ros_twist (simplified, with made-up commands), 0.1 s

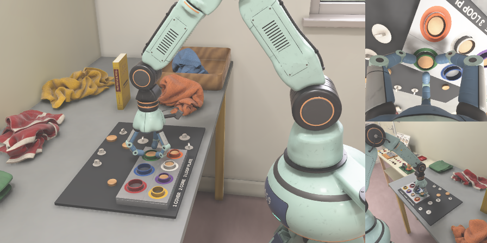R 388 -167 42, 0 0 -100, 41 91 0, 43, tips 0 -30 133, 25 14 133, -25 14 133. Base. Camera 484 840 633, -17 -88 -44, -98 20 -3

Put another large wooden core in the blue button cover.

twist: {linear: {x: 0.003, y: -0.004, z: 0.015}, angular: {x: 0.00, y: 0.00, z: 0.00}}
gripper: {position: 0.043}
thumb: {thumb_x: 0.000, thumb_y: 0.000, thumb_z: 0.000}
index: {index_x: 0.000, index_y: 0.000, index_z: 0.000}
middle: {middle_x: 0.000, middle_y: 0.000, middle_z: 0.000}
cmd_vel: {linear: {x: 0.000, y: 0.000}, angular: {z: 0.00}}
